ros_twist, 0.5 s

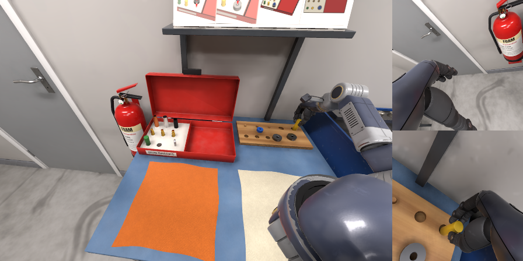R 406 -707 916, 0 0 -100, 86 -51 0, 12, tips 14 31 124, 24 57 126, 6 58 125, -10 41 57, -22 41 52. L 495 319 1178, 0 0 -100, -100 0 0, 96, tips 15 12 123, 21 -106 124, 4 -106 125, -13 -107 122, -28 -104 102. Base. Head -24 42. Camera 109 -35 1352, 68 -30 -67, -41 -91 0

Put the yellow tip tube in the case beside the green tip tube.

right_twist: {linear: {x: -0.004, y: 0.002, z: 0.075}, angular: {x: 0.00, y: 0.00, z: 0.00}}
right_gripper: {position: 0.000}
right_thumb: {thumb_x: 0.000, thumb_y: 0.002, thumb_z: 0.000}
right_index: {index_x: -0.001, index_y: -0.004, index_z: -0.002}
right_middle: {middle_x: 0.000, middle_y: 0.000, middle_z: 0.000}
right_ring: {ring_x: -0.002, ring_y: 0.002, ring_z: -0.003}
right_little: {little_x: 0.000, little_y: 0.000, little_z: 0.000}
left_twist: {linear: {x: 0.000, y: 0.000, z: 0.000}, angular: {x: 0.00, y: 0.00, z: 0.00}}
left_gripper: {position: 0.096}
left_thumb: {thumb_x: 0.000, thumb_y: 0.000, thumb_z: 0.000}
left_index: {index_x: 0.000, index_y: 0.000, index_z: 0.000}
left_middle: {middle_x: 0.000, middle_y: 0.000, middle_z: 0.000}
left_ring: {ring_x: 0.000, ring_y: 0.000, ring_z: 0.000}
left_little: {little_x: 0.000, little_y: 0.000, little_z: 0.000}
cmd_vel: {linear: {x: 0.000, y: 0.000}, angular: {z: 0.000}}
head: {pan: 0.00, tilt: 0.00}
